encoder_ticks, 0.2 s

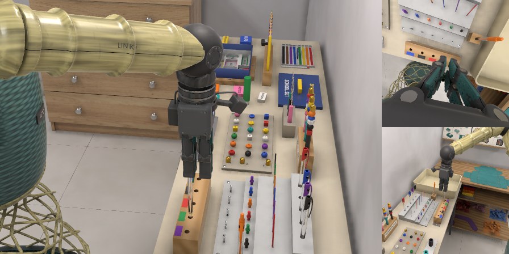R joints 157 49 29 122 -58 -71 52, 585 -296 179, 2 0 -100, -12 -99 0, 9. Torso joints 463. Camera 599 -1084 744, -3 85 -52, 100 3 0
3840,2605,2379,3440,1391,1245,2644,9,463

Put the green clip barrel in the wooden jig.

3836,2605,2374,3445,1386,1253,2647,0,463
